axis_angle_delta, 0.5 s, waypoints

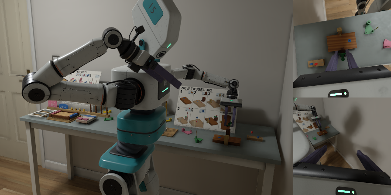R 217 -214 1269, 61 52 -60, 66 -75 3, 128. L 433 504 890, -1 -35 -94, -100 4 0, 31. Base. Camera 454 -1123 1435, -32 92 -24, 94 33 1

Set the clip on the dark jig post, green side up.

right position: 0.0 0.0 0.0
left position: -0.2 -1.2 -0.5; rotation: 0.63 0.51 -0.59 0.6; gripper: 2.1
